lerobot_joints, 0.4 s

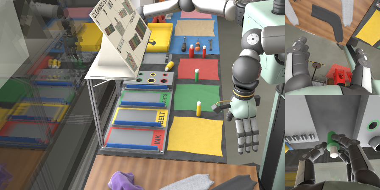R joints 87 59 -115 39 -63 20 6, 545 -686 85, 12 -3 -99, 33 94 1, 29, tips 0 -23 144, 23 6 146, 0 24 147, -23 6 145. L joints 2 131 8 124 -72 38 -138, 380 410 376, 0 0 -100, 0 -100 0, 126, tips 0 76 145, 23 -74 147, 0 -74 147, -23 -74 147. Torso joints 776. Base. Camera 765 1136 1097, -10 -81 -58, -98 17 -7
{"right_j1.pos": 87.1, "right_j2.pos": 59.0, "right_j3.pos": -114.6, "right_j4.pos": 39.0, "right_j5.pos": -63.1, "right_j6.pos": 20.0, "right_j7.pos": 5.7, "right_grip.pos": 23, "right_thumb_x.pos": 0.0, "right_thumb_y.pos": -22.8, "right_thumb_z.pos": 144.1, "right_index_x.pos": 23.0, "right_index_y.pos": 5.6, "right_index_z.pos": 145.6, "right_middle_x.pos": 0.0, "right_middle_y.pos": 23.8, "right_middle_z.pos": 146.6, "right_ring_x.pos": -23.0, "right_ring_y.pos": 5.5, "right_ring_z.pos": 145.2, "left_j1.pos": 1.9, "left_j2.pos": 130.7, "left_j3.pos": 7.9, "left_j4.pos": 123.7, "left_j5.pos": -71.5, "left_j6.pos": 38.2, "left_j7.pos": -137.6, "left_grip.pos": 100, "left_thumb_x.pos": 0.0, "left_thumb_y.pos": 75.7, "left_thumb_z.pos": 144.9, "left_index_x.pos": 23.0, "left_index_y.pos": -74.1, "left_index_z.pos": 146.5, "left_middle_x.pos": 0.0, "left_middle_y.pos": -74.1, "left_middle_z.pos": 146.5, "left_ring_x.pos": -23.0, "left_ring_y.pos": -74.1, "left_ring_z.pos": 146.5, "t1.pos": 775.6, "forward.pos": 0.0, "left.pos": 0.0, "turn_left.pos": 0.0}

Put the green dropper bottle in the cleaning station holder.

{"right_j1.pos": 93.4, "right_j2.pos": 64.5, "right_j3.pos": -111.4, "right_j4.pos": 52.1, "right_j5.pos": -68.7, "right_j6.pos": 12.0, "right_j7.pos": 9.7, "right_grip.pos": 11, "right_thumb_x.pos": 0.0, "right_thumb_y.pos": -14.6, "right_thumb_z.pos": 141.2, "right_index_x.pos": 23.0, "right_index_y.pos": 2.4, "right_index_z.pos": 144.2, "right_middle_x.pos": 0.0, "right_middle_y.pos": 17.1, "right_middle_z.pos": 145.0, "right_ring_x.pos": -23.0, "right_ring_y.pos": 2.8, "right_ring_z.pos": 143.8, "left_j1.pos": 1.9, "left_j2.pos": 130.7, "left_j3.pos": 7.9, "left_j4.pos": 123.7, "left_j5.pos": -71.5, "left_j6.pos": 38.2, "left_j7.pos": -137.6, "left_grip.pos": 100, "left_thumb_x.pos": 0.0, "left_thumb_y.pos": 75.7, "left_thumb_z.pos": 144.9, "left_index_x.pos": 23.0, "left_index_y.pos": -74.1, "left_index_z.pos": 146.5, "left_middle_x.pos": 0.0, "left_middle_y.pos": -74.1, "left_middle_z.pos": 146.5, "left_ring_x.pos": -23.0, "left_ring_y.pos": -74.1, "left_ring_z.pos": 146.5, "t1.pos": 775.6, "forward.pos": 0.0, "left.pos": 0.0, "turn_left.pos": 0.0}
